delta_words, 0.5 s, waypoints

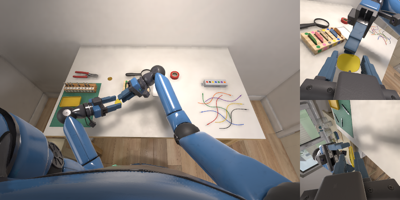R -144 611 385, -81 46 -36, 48 88 4, 22. L -173 613 363, 81 32 49, 57 -21 -80, 55. Camera 1538, 0 85 52, 100 0 0

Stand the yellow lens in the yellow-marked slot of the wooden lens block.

R left 9 down 5 near 4 tipaway 0 close 22 L right 0 tipaway 0 close 3
